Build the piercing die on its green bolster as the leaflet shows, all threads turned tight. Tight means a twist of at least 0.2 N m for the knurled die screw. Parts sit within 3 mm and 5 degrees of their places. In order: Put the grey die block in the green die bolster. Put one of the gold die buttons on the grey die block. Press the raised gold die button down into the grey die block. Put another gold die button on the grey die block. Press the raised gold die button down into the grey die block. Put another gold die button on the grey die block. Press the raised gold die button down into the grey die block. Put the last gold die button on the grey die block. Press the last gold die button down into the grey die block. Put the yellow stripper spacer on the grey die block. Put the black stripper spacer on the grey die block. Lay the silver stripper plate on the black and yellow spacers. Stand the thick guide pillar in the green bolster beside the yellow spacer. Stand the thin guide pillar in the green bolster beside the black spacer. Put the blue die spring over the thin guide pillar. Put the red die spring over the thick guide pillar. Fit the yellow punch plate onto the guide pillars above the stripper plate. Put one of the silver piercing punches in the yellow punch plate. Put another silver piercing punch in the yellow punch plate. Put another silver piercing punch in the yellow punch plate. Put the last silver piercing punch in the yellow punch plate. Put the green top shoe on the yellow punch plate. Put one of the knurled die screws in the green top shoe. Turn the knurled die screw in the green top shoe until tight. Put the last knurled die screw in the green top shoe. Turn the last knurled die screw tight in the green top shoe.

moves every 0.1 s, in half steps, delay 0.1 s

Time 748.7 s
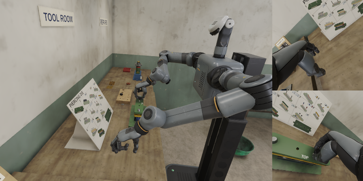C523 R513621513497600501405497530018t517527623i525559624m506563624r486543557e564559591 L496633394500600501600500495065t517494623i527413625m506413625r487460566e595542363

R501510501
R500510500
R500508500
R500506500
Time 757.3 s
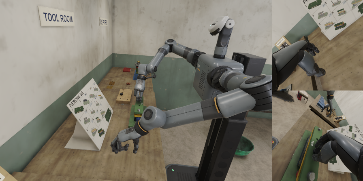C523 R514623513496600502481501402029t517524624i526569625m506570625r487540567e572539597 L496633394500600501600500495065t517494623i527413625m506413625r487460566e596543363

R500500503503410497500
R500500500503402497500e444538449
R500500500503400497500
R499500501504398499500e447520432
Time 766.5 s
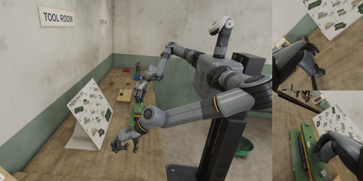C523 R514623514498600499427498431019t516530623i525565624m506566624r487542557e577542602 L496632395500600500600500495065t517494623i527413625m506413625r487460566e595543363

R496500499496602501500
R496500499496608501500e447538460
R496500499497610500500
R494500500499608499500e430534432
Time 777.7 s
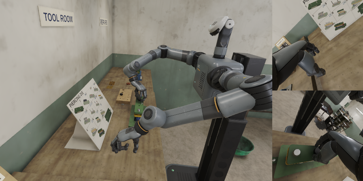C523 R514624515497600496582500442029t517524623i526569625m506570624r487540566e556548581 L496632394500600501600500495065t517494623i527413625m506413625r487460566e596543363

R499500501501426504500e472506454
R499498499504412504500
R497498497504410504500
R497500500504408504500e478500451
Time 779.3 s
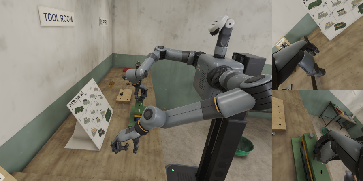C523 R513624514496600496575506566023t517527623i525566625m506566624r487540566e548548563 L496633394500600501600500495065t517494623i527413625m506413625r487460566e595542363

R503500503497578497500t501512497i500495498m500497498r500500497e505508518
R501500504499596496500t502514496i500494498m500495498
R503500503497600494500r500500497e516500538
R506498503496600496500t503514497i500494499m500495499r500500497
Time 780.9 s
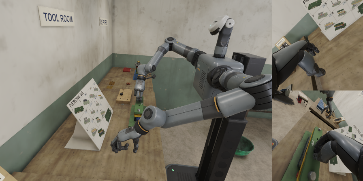C523 R514624514497600497474497404020t516529623i525565625m506566624r486542556e572533595 L496632394500600501600500495065t517494623i527413625m506413625r487460566e595542363

hold
Rt502510498i500495499m500495499
Rt501506499i500497499m500497499
R501498499500494500500t500501500i500499500m500499500
R500498500500474500500t500499500i500501500m500501500
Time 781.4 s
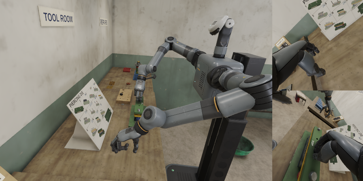C523 R514624514497600497473497404020t516528623i525564625m506566624r486542556e572532595 L496633395500600501600500495065t517494623i527413625m506413625r487460566e595542363

R501500501501444501500t500498500i500502500m500502500e483548500
R501500501501422501500t500498500i500503500m500503500
R499500501501408501500t500498500e459548471
R496500501501400501500i500502500
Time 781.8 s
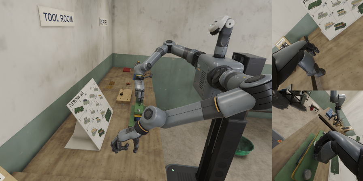C523 R514624514497600498501498400024t516526624i525565625m506567624r486542556e569541595 L496632394500600501600500495065t517494623i527413625m506413625r487460566e595542363

R497498500501394501500t500499500i500502500r500499503e442536439
R499498501501392501500i500502500r500499505
R497500503503394503500r500499505e448516424
R497500503504394504500r500499505
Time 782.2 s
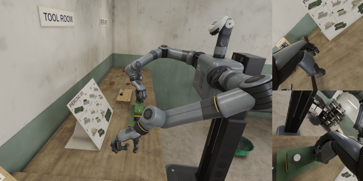C523 R514624514498600496575499434028t516525624i525569625m506569624r487542559e557549583 L496633394500600500600500495065t517494623i527413625m506413625r487460566e595542363

R496500501504394504500e462504427
R497500500504394504500r500499503
R497500500504394504500e478496445
R497500500506394506500
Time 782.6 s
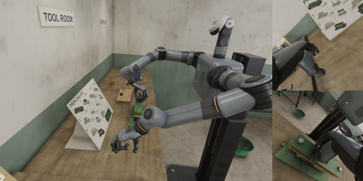C523 R514624514499600495600502506028t516524624i526569625m506569624r487540564e550550569 L496633394500600500600500495065t517494623i527413625m506413625r487460566e595542363

R497500500506394506500e491484469
R497500500504398504500
R497498500503432503500
Rr500500501
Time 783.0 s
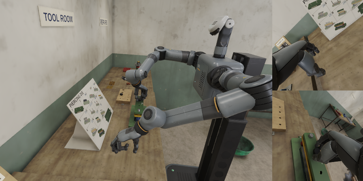C523 R513624514499600497567503574028t516524624i526569625m506569624r487540564e548548562 L496633394500600501600500495065t517494623i527413625m506413625r487460566e595542363

R499500501501496501500r500500502
hold
Rt501503500i500497500m500498500
R500500500500502500500i500499500m500499500
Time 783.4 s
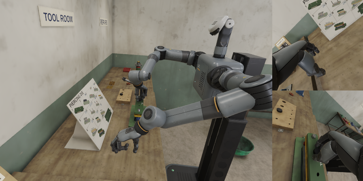C523 R513624514499600497558503582028t516524624i526569625m506569624r487540566e548548562 L496633394500600501600500495065t517494623i527413625m506413625r487460566e595542363

R499500501500504500500t501507498i500496499m500497499r500500499
R499500501500508500500t501512497i500495498m500495498r500500497
R499500501500512500500t501515496i499493498m500494498
R501500501500544500500r500500497e500502500
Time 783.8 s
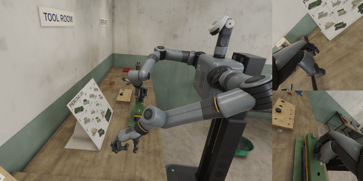C523 R513624514498600498559503580023t517527623i525566624m506567624r487540566e548548562 L496633394500600501600500495065t517494623i527413625m506413625r487460566e595542363

R503500503499582499500m500494498r500500497
R503500503499602499500t502513496
R503500503497606497500i500495499m500493498r500500497e512506534
R504500501497606497500r500500497
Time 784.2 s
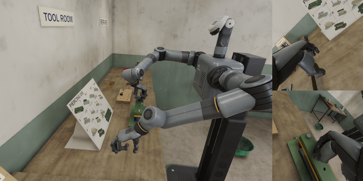C523 R513624514498600498592503540019t516530623i525564624m506566624r487540561e548550564 L496633394500600501600500495065t517494623i527413625m506413625r487460566e595542363

R506500500500606497500t502513497e521500553
R504500499500604497500r500501498
R504500499497604497500e538488570
R504500499497606497500
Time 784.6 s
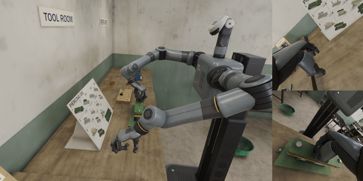C523 R513624515499600499593501464019t517529623i525564624m506566624r487540558e553550575 L496632394500600501600500495065t517494623i527413625m506413625r487460566e595542363

R503500497499606499500r500501499
R503500497499606499500e558468567
R501500496497604497500
R500500497497596497500e547454537
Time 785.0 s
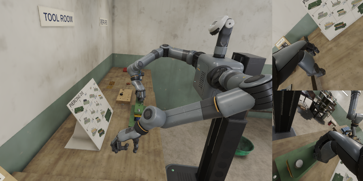C523 R514624515499600499549499413019t517530623i525564624m506566624r487542557e563545590 L496633395500600501600500495065t517494623i527413625m506413625r487460566e595542363

R499502499499588499500
R499500496499570499500
R500500497497538500500
R499500499
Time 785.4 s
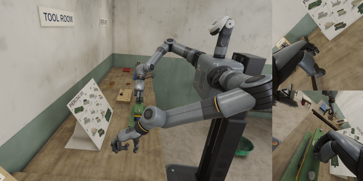C523 R514624514500600498478498403019t517530623i525564624m506566624r487542557e571535595 L496632394500600501600500495065t517494623i527413625m506413625r487460566e595542363

Rt502512497i500496499m500494498r500501499
hold
R497500497500496500500t501507498i500498499m500496499
R497500497500492500500t500501500i500499500m500499500r500499501
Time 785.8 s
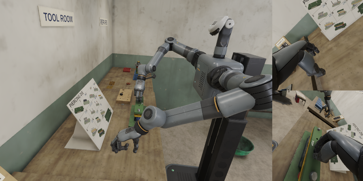C523 R514624514499600497472497404019t517530623i525564624m506566624r486543556e572533595 L496632394500600501600500495065t517494623i527413625m506413625r487460566e595542363

R497500497501478501500t500499500i500501500m500501500
R499502499501448501500t500499500i500502500m500502500e480538495
R499500499500420503500t499499500i500503500m500503500
R497500500499404501500t499499500
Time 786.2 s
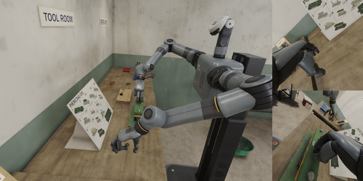C523 R514624514499600498491498400023t517527624i525565624m506567624r487542557e570538595 L496632394500600500600500495065t517494623i527413625m506413625r487460566e595542363

R497500503499396501500i500501500m500501500e447544451
R499500501499392501500
R499498499500392503500t500499500r500499502
R500498500501392501500t500498500i500501500r500499505e446522423
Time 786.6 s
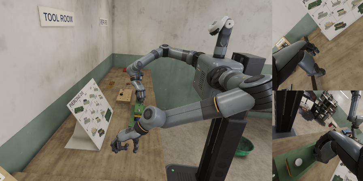C523 R513624514498600497560498420025t516526624i525567624m506569624r487542557e560548586 L496633395500600500600500495065t517494623i527413625m506413625r487460566e595543363

R499498501501392501500r500499505
R497500500500392503500e462506427
R497500500500392503500i500501501r500500503
R497498500503392503500r500500503e482494447
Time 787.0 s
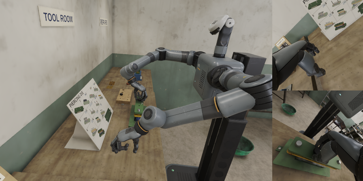C523 R513624514499600496599500486028t516524624i525568624m506569624r487541562e551551571 L496633394500600500600500495065t517494623i527413625m506413625r487460566e595542363

R500498500503394503500i500501500r500500503
R500498500503392503500r500500502e492488473
R499498499500396503500m500501500r500500502
R499500499501432501500
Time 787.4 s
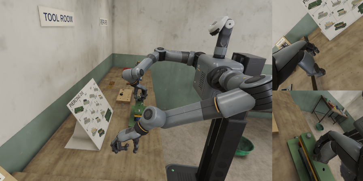C523 R513624514499600496580503560028t516524624i526569624m506569624r487540566e548550563 L496632394500600501600500495065t517494623i527413625m506413625r487460566e595542363

R500500500501474501500
hold
hold
R501500501500502500500t500502500i500499500m500498500
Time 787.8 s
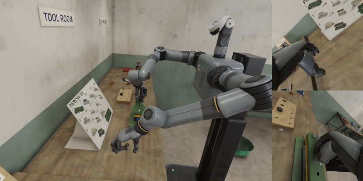C523 R513624514499600496558503582029t516524624i526569624m506570624r487540567e548549562 L496633394500600501600500495065t517494623i527413625m506413625r487460566e595542363

R503500503500504500500t500504500i500497500m500495500
R501500501500508500500
R501500501500516500500t500501500i500499500m500499500e499494496
R501500501500548497500t501504499m500500499r500500499
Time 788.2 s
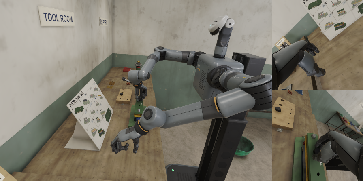C523 R513624514499600496559503580025t516526624i525568624m506567624r487540567e548549563 L496633394500600501600500495065t517494623i527413625m506413625r487460566e595542363

R501500501500584497500t501509498i500498500m500498499r500500497
R503502503499602496500t502514496i500496499m500495498e505516521
R503500506499608496500t502514496i500495499m500495498r500500497
R503500506499608496500r500500497e516504546
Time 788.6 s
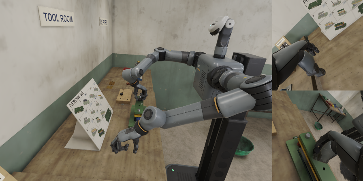C523 R513624514499600496592502539021t516529623i525566624m506566624r487541565e548551564 L496633394500600501600500495065t517494623i527413625m506413625r487460566e595542363

R504500504499606496500t502514496i500494498m500494498r500500497
R506500503500606497500i500494499r500500497e532494567
R507500501499606496500r500500497
R506500500499608496500t503514497e548480574
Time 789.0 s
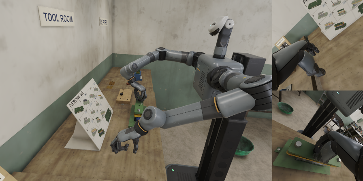C523 R513624514499600497593500462019t515529623i525565624m506565624r487541561e553551576 L496633394500600501600500495065t517494623i527413625m506413625r487460566e595542363

R506500500499608496500r500501497
R506500500499608496500e558470567
R506500497499606496500
R506500497500596497500t503511497i500495498r500501499e549452539
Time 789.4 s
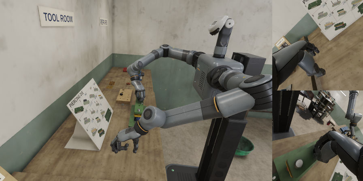C523 R513624514499600497538498407019t515530623i525565624m506565624r487541558e564546591 L496633395500600501600500495065t517494623i527413625m506413625r487460566e595542363

R504502499499586499500t503510498i500496499m500495499
R503502497499574499500t503508498i500497499m500496499r500501499e525434502
R503500497497554500500i500496499
R501500499499540501500
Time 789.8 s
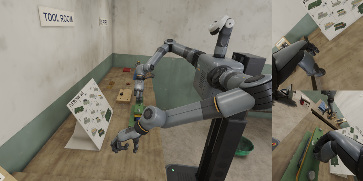C523 R514624514500600497480497402019t516530623i525566624m506565624r487542557e572534596 L496632395500600501600500495065t517494623i527413625m506413625r487460566e595542363

R501500499500536500500e504468490
R503500497499534499500t501509498
R504502496499532499500
R503502494499538499500
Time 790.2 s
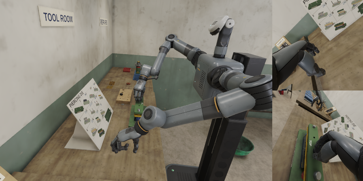C523 R514624514499600497449497414020t517529623i525566624m506565624r486543556e573528594 L496632394500600501600500495065t517494623i527413625m506413625r487460566e595542363

R501502496499558499500t503510497m500496498
R501500496499576499500
R499500496499564499500
R499498496497532500500t503512497i500495498m500494498
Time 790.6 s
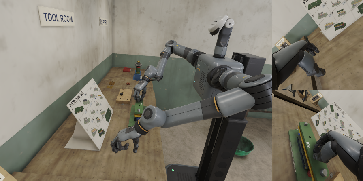C523 R514624514500600497419498441020t516529623i525566624m506565624r486543556e576541601 L496632395500600500600500495065t517494623i527413625m506413625r487460566e595542363

Rt503514496
Rt503515496i500494498
Rt503514496i500495499
R499498496500496500500t501507499i500498500m500497500
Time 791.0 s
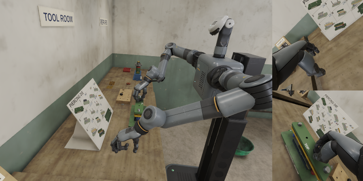C523 R514624514499600496412497453019t516529623i525565624m506565624r486543556e576544602 L496632395500600500600500495065t517494623i527413625m506413625r487460566e595542363

R500498494500490500500t500499500i500501500m500500499
R501500496501470501500t500499500m500501500
R504500496501444501500t500499500i500502500m500502500
R504500499501428501500t500499500
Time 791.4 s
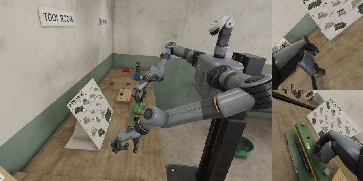C523 R514624513499600497420497440023t516527623i525566624m506566624r486543556e576543602 L496632394500600500600500495065t517494623i527413625m506413625r487460566e595542363

R500498500499438501500i500501500m500501500
R497498503500454503500i500499500
R496498504500462503500i500499500e484464473
R497500503501464501500
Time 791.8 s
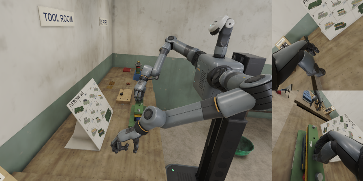C523 R514624513499600496449496414025t516525623i525567624m506567624r486543556e574530596 L496633394500600500600500495065t517494623i527413625m506413625r487460566e595542363

R503500500500464500500t500501499e494536509
R503500500500458500500
R501502501501440501500t500502499
R501500501501426501500
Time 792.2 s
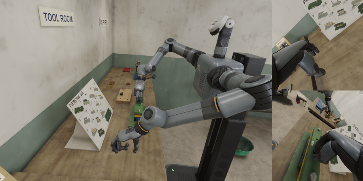C523 R514624513499600496474496403025t516525623i525566624m506567624r486543556e572535596 L496633394500600501600500495065t517494623i527413625m506413625r487460566e595542363

R501500501499414501500t500501500
R500500500500402503500e453544460
R500500500500422503500
R500500500500464500500
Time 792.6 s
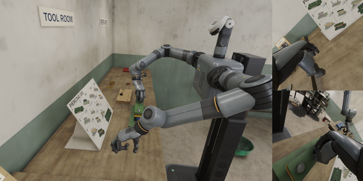C523 R514624514498600495542497409025t516526623i525566624m506567624r486543556e565547592 L496633395500600500600500495065t517494623i527413625m506413625r487460566e595542363

R501500501501490499500t500502500
hold
hold
R500502500500498500500
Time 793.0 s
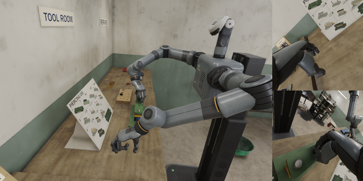C523 R514624514499600495550497414025t516525623i525566624m506567624r486543556e562549589 L496632394500600500600500495065t517494623i527413625m506413625r487460566e595542363

R501502501500492500500t500502500
R501502501501464501500t500502500
R500500503501426504500e461516451
R499500501501402504500t500502500
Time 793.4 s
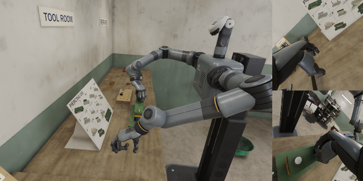C523 R514624515499600496565497424024t516526623i525566624m506567624r486543556e561550587 L496632395500600500600500495065t517494623i527413625m506413625r487460566e595542363

R497500500501396504500e454508427
R499500499501394504500
R499500499501394504500e471502435
R500500500501394504500t500501499
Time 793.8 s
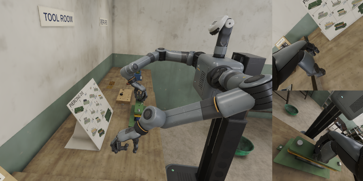C523 R513624515499600495598500481024t516527623i525566624m506567624r486543556e552552573 L496633394500600501600500495065t517494623i527413625m506413625r487460566e595542363

R500498500503396506500e482492458
R499498499501422504500
R500500500501462501500
R501502501
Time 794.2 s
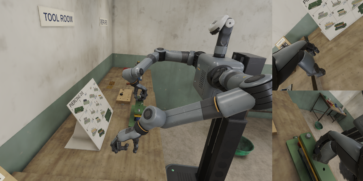C523 R513624514499600495586504551024t516527623i525566624m506567624r486543556e548551565 L496633394500600501600500495065t517494623i527413625m506413625r487460566e595542363

hold
Rt500499501i500502501m500501501r500499502
R501500501499502501500t501498501i500498501m500496501r500498511
R500500500499504501500i500497501
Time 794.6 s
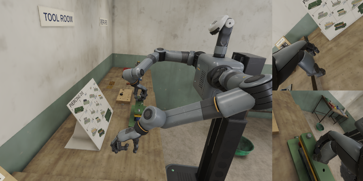C523 R513624515499600495585503552026t516525623i525567624m506568624r487542557e548552564 L496633394500600501600500495065t517494623i527413625m506413625r487460566e595542363

R500500500500504500500i499495500m500495500
Ri499494500m500499500r500500502
Ri499493500
Rt500510498i500494498m500494498
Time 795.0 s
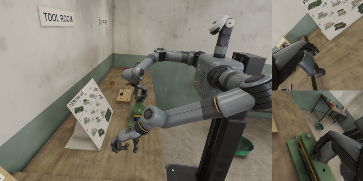C523 R513624515499600495586504551023t517524624i525563625m506565625r487541567e549552565 L496632395500600501600500495065t517494623i527413625m506413625r487460566e595542363

R500500500500502500500t502528491i499487494m500486494r500500497
R499500499500506500500t505542482i498479490m500479490
R500500500500532500500t505541481m500480490r500500497
R503498500500572497500t504533486i499483493m500483492r500500497e507502521 Le499500501
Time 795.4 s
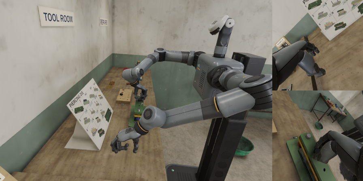C523 R513625515499600495588503547017t517528623i525561624m506563625r487541564e549552565 L496633394500600501600500495065t517494623i527413625m506413625r487460566e595542363

R503498500499598496500t505534485i499482492m500482491r500500497
R503500500499606496500t504530488i499484494m500484492r500500497e521500551
R503500500499606496500r500500497
R501500499500606494500t505534486i498482493m500481491e535494564
